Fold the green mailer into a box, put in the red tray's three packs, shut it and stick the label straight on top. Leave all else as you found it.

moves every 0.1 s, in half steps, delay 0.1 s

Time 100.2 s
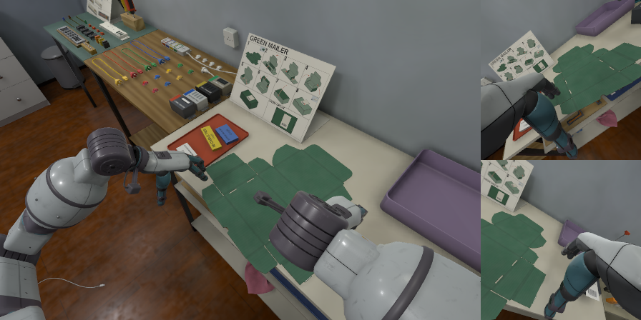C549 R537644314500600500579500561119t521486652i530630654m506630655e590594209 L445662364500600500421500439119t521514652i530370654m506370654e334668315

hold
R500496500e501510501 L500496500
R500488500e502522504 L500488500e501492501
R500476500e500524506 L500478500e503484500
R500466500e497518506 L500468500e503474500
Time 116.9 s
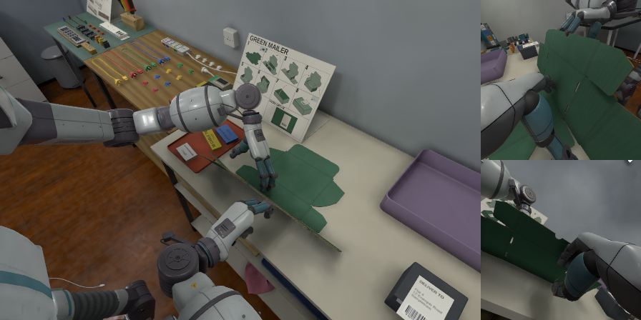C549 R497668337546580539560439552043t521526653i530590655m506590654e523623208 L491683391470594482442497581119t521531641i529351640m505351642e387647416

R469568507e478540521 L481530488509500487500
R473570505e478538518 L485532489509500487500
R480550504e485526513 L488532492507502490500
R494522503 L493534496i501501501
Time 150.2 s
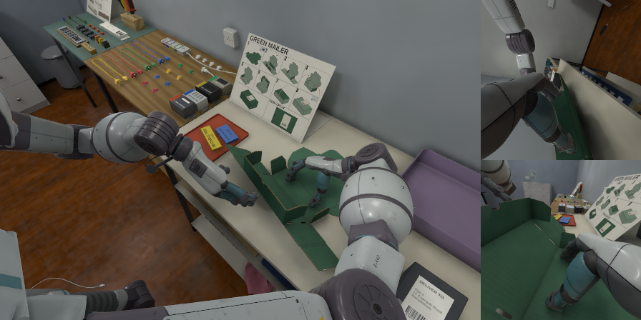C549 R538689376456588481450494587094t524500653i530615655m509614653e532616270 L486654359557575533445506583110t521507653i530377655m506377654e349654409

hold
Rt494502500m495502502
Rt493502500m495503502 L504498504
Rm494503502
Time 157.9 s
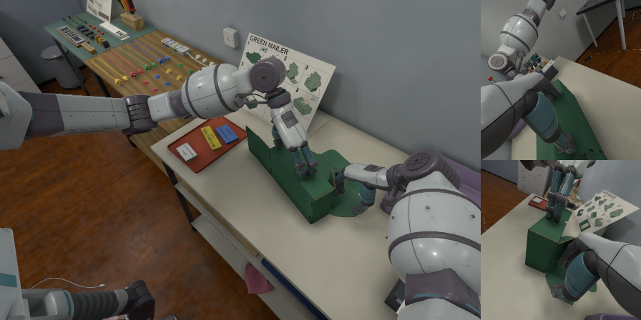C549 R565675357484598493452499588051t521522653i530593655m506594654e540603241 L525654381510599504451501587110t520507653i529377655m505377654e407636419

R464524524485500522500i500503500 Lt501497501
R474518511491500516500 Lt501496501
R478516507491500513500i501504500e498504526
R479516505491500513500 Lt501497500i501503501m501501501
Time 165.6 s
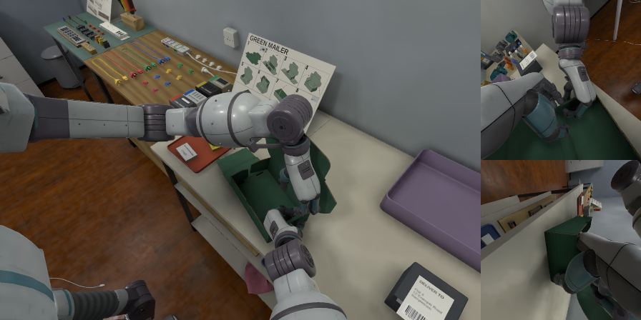C549 R529687346562562548434508575002t524545652i530571653m507565652e521615195 L523663353488596525448473581052t521478653i530406654m506406654e423637408

hold
R499502501496500499500t495527488i500490496 L499510501500504500500
R497502503493500496500 L497518503500506500500
R499502504491500495500 L494522503500506500500
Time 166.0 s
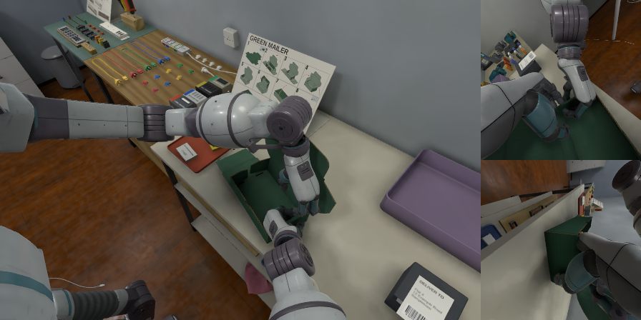C549 R529687346563562547434511574002t524545652i530571653m507564652e521615195 L523664353489596525450473582052t521478653i530406654m506406654e423637408

R499502504493500496500t494526489 L496518502500506500500
R499502501496500499500 L499512501500504500500
R500502500497500500500
R500502500
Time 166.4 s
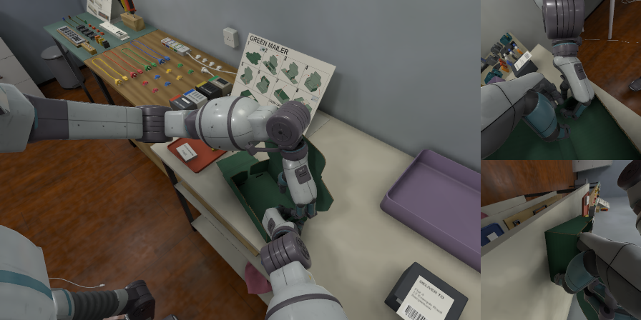C549 R529687347565562544434516574002t524545652i530572653m507564652e522615197 L522668354490596526453473584052t521478653i530406654m506406654e422638408

hold
hold
L500504500
L500510500
L500518500
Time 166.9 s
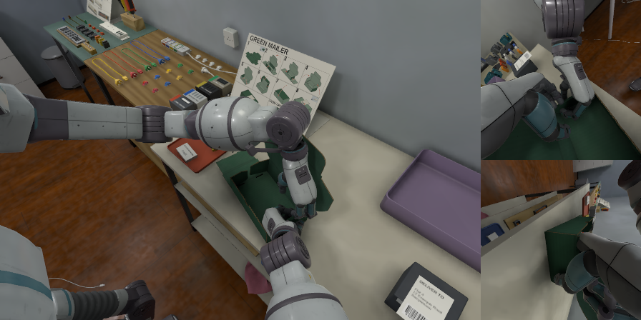C549 R529687347565562544434516574002t524545652i530572653m507564652e522615198 L522668354490596526452473584052t521478653i530406654m506406654e422638408

R500504500496500499500t493523491i500492498m501483490 L499524501
R500506500493500496500t492517494i500495499m500486493 L497526503
R499506501493500496500t492513495i500497499m501489494 L497528506501502501500
R500508503490500496500t495510497i500498499m503491496 L496532507i500495501m500498501
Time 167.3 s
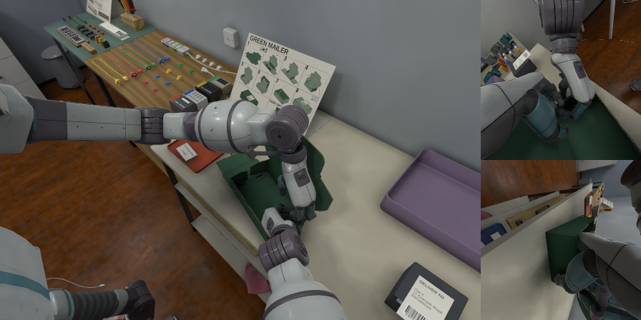C549 R528687346566562542435520573003t521545652i530573654m503564653e523615199 L522671354491596525452474584048t521478653i530411653m506408653e420639408

R503508503488500495500t497507498i500499499m503493497 L496532507503500503500i500492502m500496502
Rt498505498i500500499m501494498e510494512 L496530507i500490502m500494502
Rt498505498m500495498 Li500488502m500493502
Rt499506498i500499500 L497530506i501487502m500492503
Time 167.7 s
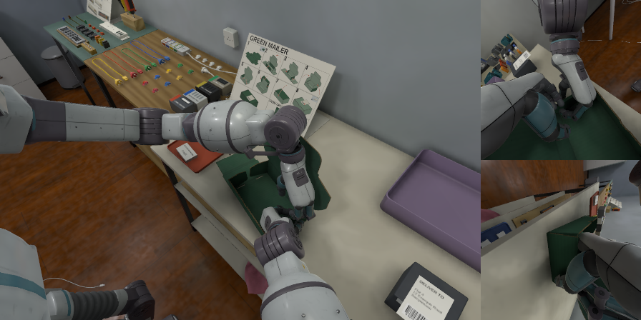C549 R528688347568563538436526572006t520543652i530574654m506565654e524615202 L522672354491597524452475584047t521478653i529413653m506410653e419640408

Rt500510497i500497500m500493497 Li501486502m500492503
Rt500513496i500495499m501492496 Li501484502m500491503
Li501483502m500490503
Rm501491496 Li501482502
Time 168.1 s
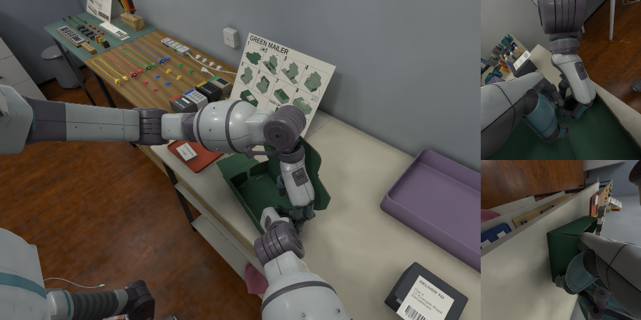C549 R528688347568563538435526572005t520543652i530574654m506565654e525615202 L522672354492597523452476584048t521478653i530412653m506409653e419640408

Rt500511497i500497499 Li501482502m500490503
Rm500492496 Li501481502m500490504
Rt500510497 Li501481502
Rt500510498m501493497 Li501481501m500491503
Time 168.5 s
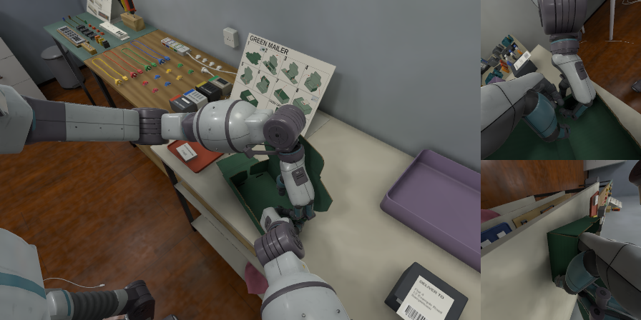C549 R528688346568563538436526572005t520543652i530574654m506564653e525614202 L522671354492597523452476585051t521478653i530408655m506406654e419640408

Rt500509497i500498499m501494497
Rt500509498
Rt500508498m500496498 L499538504i501483500m499495503
Rt499509498 L499542504
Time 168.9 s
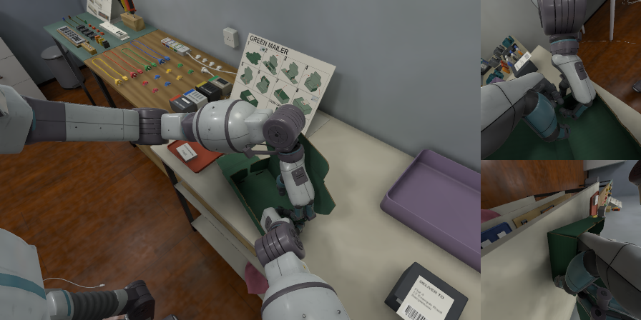C549 R528688346568563538436526572006t521542653i530574654m506563653e525614202 L522671354493597523452477585054t521478653i530405655m506402655e419640408

Rt499511497 Li501485500m499497503
Rt499510497 Lm500497502
L500532503i501489500m500497501
Rm500501501 Li501493500
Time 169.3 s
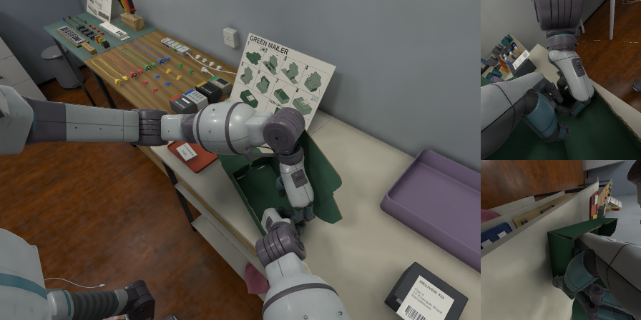C549 R529688346567563538436525572007t524539654i529573653m506560652e525614201 L522673354492597523452476585057t521479653i530398655m505404656e418641408

R502506507499498499500 Li501495500m500498501
Rt495513496 L500508503i500497500m500498500
Rt495514496 L500488503i500498500m500499500
R500504506500500500500t497524492i500493498m500497498 L501478499i500499500
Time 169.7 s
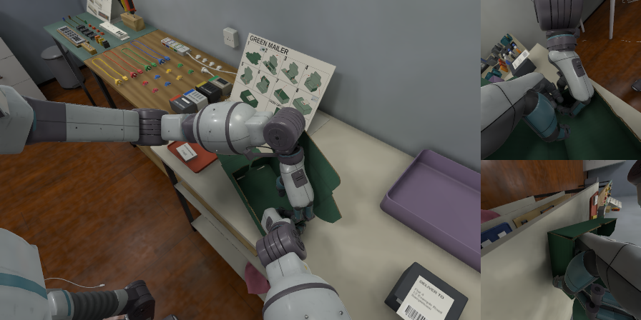C549 R529688346567563538435525572006t523540653i529572653m506561653e525614201 L522673355491597524452475584057t521479653i530399655m505404656e418641408

R500502506503500500500t500533487i500487496m501492495 L504474493i500500499
R500500503504498501500t501533486i500485495m501489494 L504480493i500500499m500502499
R500500500503500503500m501486493 L504484493i500502500
R501500499501500501500t502531487 L501490496i500505500m500502499
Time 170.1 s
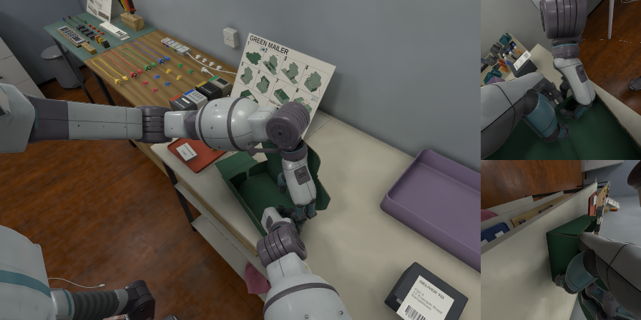C549 R529688347567563540435523572003t521544652i530572653m505564654e525614201 L522668354490596526453473584056t521479653i530400655m505404655e421638408

Rm503485492 L501496499i500505500
L500500500
hold
hold
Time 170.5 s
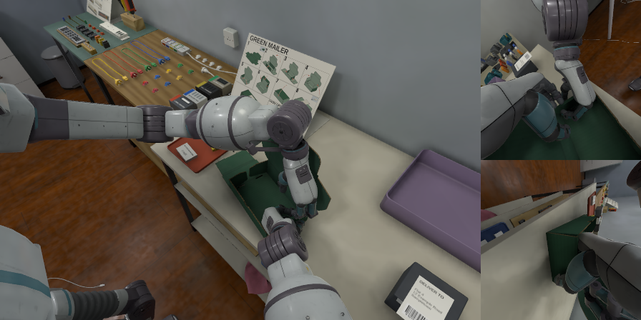C549 R529688347567563540435523572003t521544652i530572654m505564654e524614201 L523667353490596526453472584053t521479653i530405655m505405655e422637408

hold
hold
R499504499 L499504499
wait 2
L501508501500498500500
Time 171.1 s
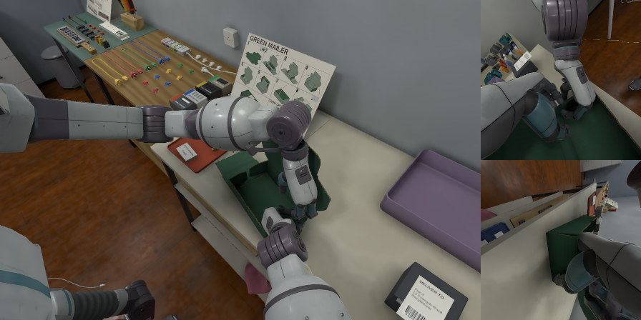C549 R529688347567563540435523572003t522544652i530572654m506564654e524614201 L522667353490596526453472584053t521479653i530405655m505405655e422638408

L501516501
Rm501484491 L500524500500498500500
Rt501523491i499489496m501488493 L499526501
R500504500499500499500t500508498i500496499m500496498 L499526501
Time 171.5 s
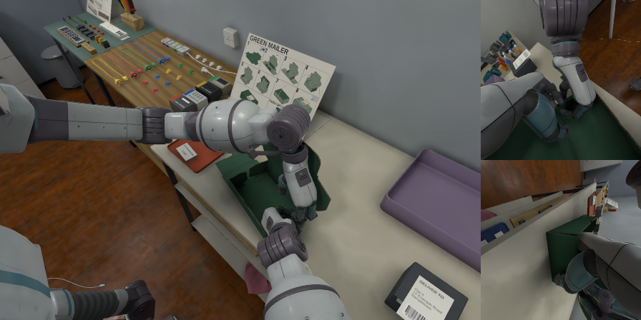C549 R529688347567563541435523572003t522544652i530572653m508564654e524614201 L523670353489596526452472583053t521479653i530406654m505405655e421639408

R500506497496500499500t499500500i500501500m497500500 L497530506
R501506499496500499500 L496534507i499497501
L496538510i499495502
R503506500497502500500 Li500493502m501498500
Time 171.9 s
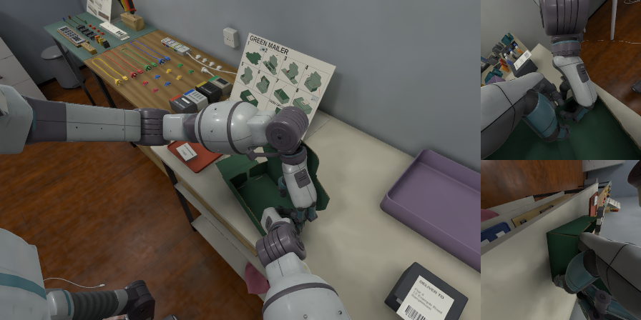C549 R528688347567562540435525572007t522543653i530574654m506566655e525614202 L523671352491597523451475584049t521479653i530411653m505408654e420640407

Rm500498499 Li500491503m501497501
Ri500498500 Li500490503
Rt500502500i500501500 Li500488503m500496501
Rt500507498i500497499m501496498 L495530512i500487503
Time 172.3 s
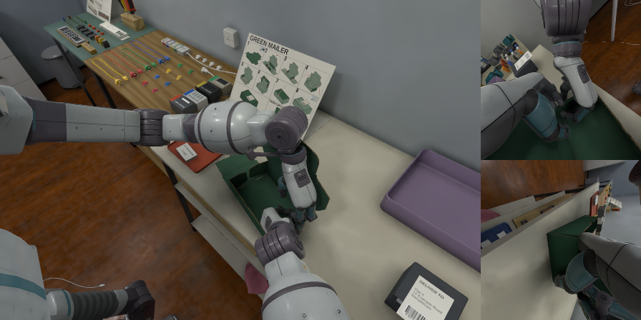C549 R528688346568563538435525572007t522543653i530574654m505566655e525615202 L523671352491597522451476584049t521478653i530412653m506407654e420640407

Rt502518495i499491497m501493497 L495502512i500486503m500496501
R504502501t503529489i499483494m501489495 L492472517510500501500t500498500i501493502m500500501
R510500504500498500500t504533486i499481492m501488494 L469464548516504485500t500497500i501502500m500501500
R517498505500496500500m501488494 L440468583524506468500t501492499i500512498m500504499
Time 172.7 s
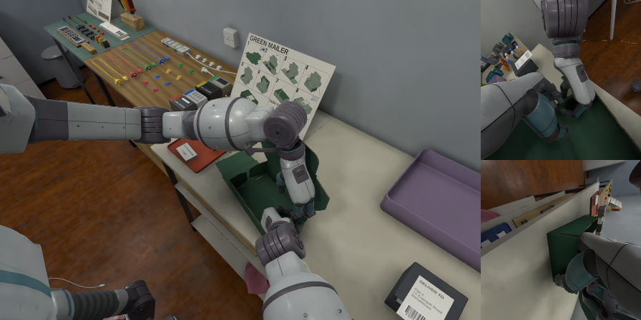C549 R529689347567563539435525572003t522545653i529572653m506565655e525615202 L521667356492596526451474583054t521478653i530402656m506404655e420639409

R517498508499496499500i500481492 L418482598528508461500t501487498i500513497m500505498
R517498511499496499500t503529488i501483494 L410486594525508458500t500501500i500501499m500501500
R517498508500496500500t501523492i501487496m500490496 L400496573517508461500i500496500m500501500
R517500505t502525490i500485495m500489495 L387506551509508467500t499507501
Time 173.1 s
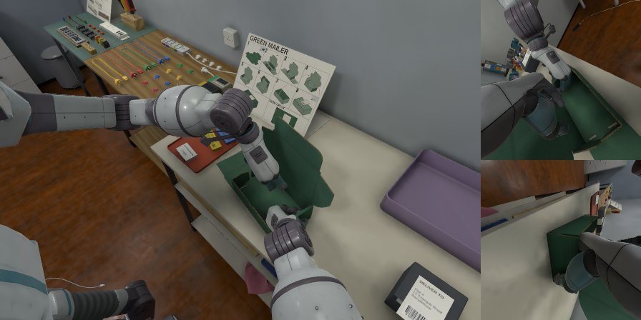C549 R532688349566563541433526570003t523545653i530572654m506565655e527612203 L505663376522588543447474581040t522471652i530412654m506408654e392637424

R511500500506498503500t502529488i499483493m500488494 L383512536504506469500
R506500497513498507500t503532486i500481492m501487493 L382512530503506467500
R504500493514500508500t502528488i500484493m502489494 L387518532504506469500
R503502494513500509500t501522491i500488495m502491495 L395524537504504472500
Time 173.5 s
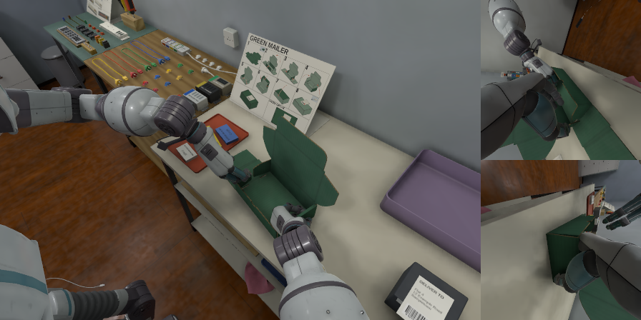C549 R535688348563563545431519570003t522545653i530572654m504565655e527610202 L480664384545578544446484583047t521476653i530409654m506408654e350631431

R503504494513500509500i499489496 L407534545506504473500
R505504494514500508500t501522492m501489495 L423548554510504477500
R504502496514500508500 L433558561513504480500
R504502496513500509500t502524491i500488495m501488494 L442558563513504482500e430436493
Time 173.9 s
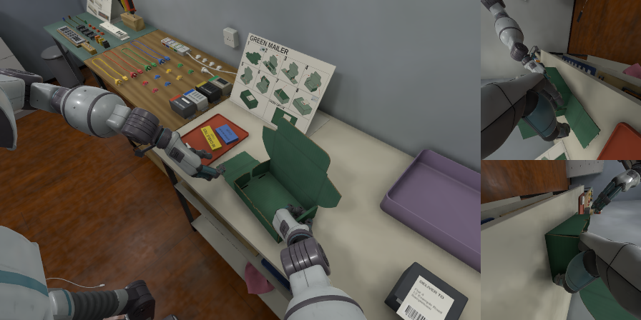C549 R535688347559562551431507572003t522545652i530571653m506566655e525610198 L462671394560565547446489583047t521476653i530409654m506408654e316614431

R504502496512500508500t503528489i500487495m501487493 L447556560513502482500e447446495
R503502494510500507500t503531487i499485494m501485492 L453550551511502485500e457466488
R500500497507500504500t503532486i499484493 L470532530507502493500e473486488
Rm500484491 Le491498495
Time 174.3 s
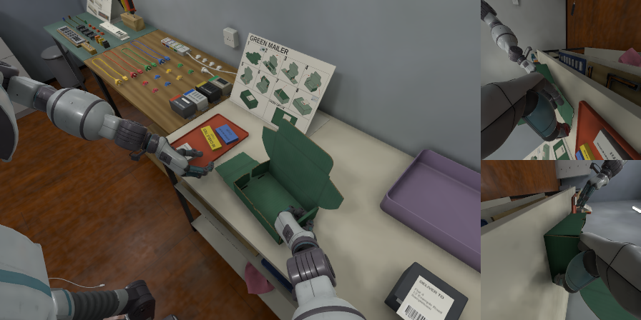C549 R536688347556561556430498572003t522545653i530570653m508567656e524610195 L451682406568554551447488584047t521476653i530409654m506408654e303602429

Ri500485494
hold
hold
hold
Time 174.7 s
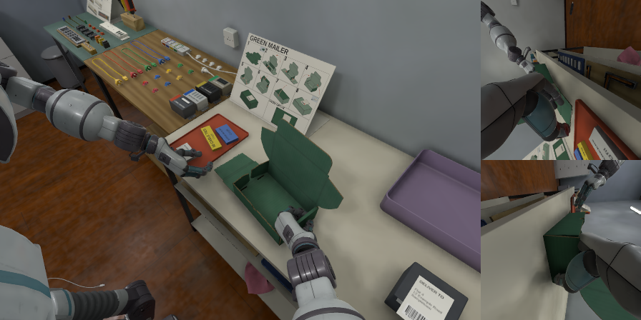C549 R536688347556560557430497572003t522545652i530570653m508567656e523610195 L451682407568553551446488584047t521476653i530409654m506408654e302602428

R500500500
L500498500
R500500500
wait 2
R503500497510500507500
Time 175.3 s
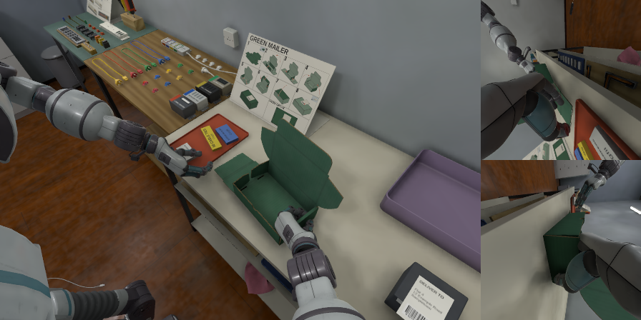C549 R536688347556560557430497572003t522545652i530570653m508567656e523610195 L451682407568553551446488584047t521476653i530409654m506408654e302602428

R505502491519500515500t504532486i499486494m499483491
R507504490523500519500
R507500493523500516500
R504500496515500511500
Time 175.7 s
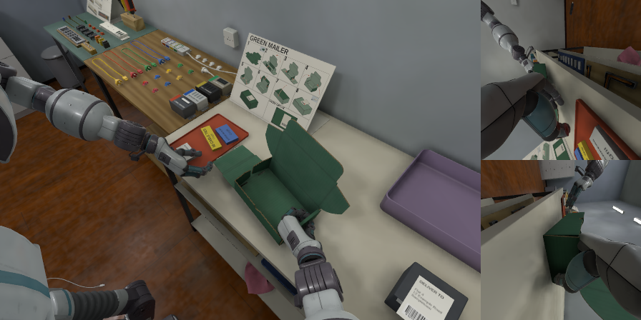C549 R537688346550558565432480570003t522545652i530570653m508567656e523609193 L451682407568553551446488584047t521476653i530409654m506408654e302602428

hold
R500500500
Rt504532486m499482490
L501502499501500499500
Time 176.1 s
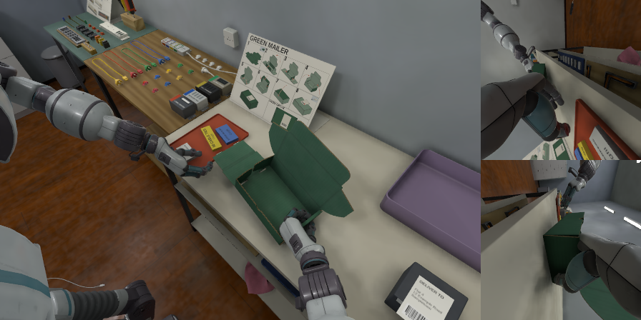C549 R537688346548557567432475569003t522545652i530570653m509567656e523608193 L451682407568553551446488584047t521476653i530409654m506408654e302602428

L507514495507496490500e486548468
R499502499499500499500m495480489 L514524497512490484500e476590437
R497502500497500497500 L523524508512490484500e485590440
R499500501496500496500 L535514521509494487500e504566463
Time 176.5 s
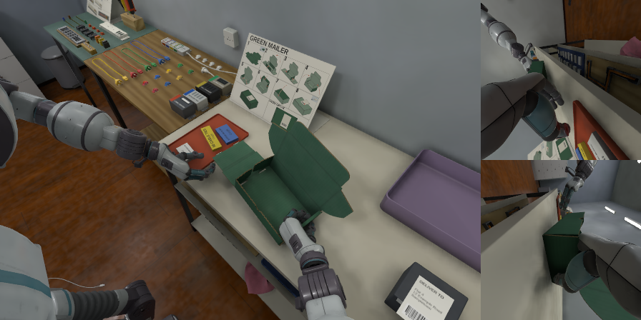C549 R537688345549557567432476570003t523545653i530570653m507567656e523609193 L454685407569545557442488580047t521476653i530409654m506408654e299611422

R499500504488500492500t504532486m502485491 L544508529505498491500e521544486
R498500509484500488500t502525491i500489496m503490495 L544506532505500494500
R497500506488500492500t500508498i500496499m501497499 L529504521
Rt499499500i500499500m499500500
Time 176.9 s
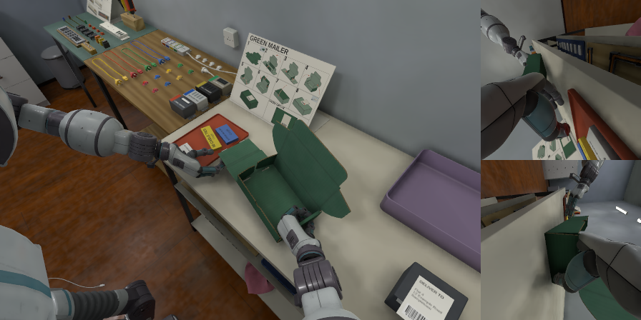C549 R536688346552559562431487571002t524545653i530571653m504566655e523609193 L463686413571537560440487579047t521476653i530409654m506408654e303622417

Ri500500499m499500500
Rt499499499i500500499m500501499
Ri500501499
Rt500498500i500502500m500503500
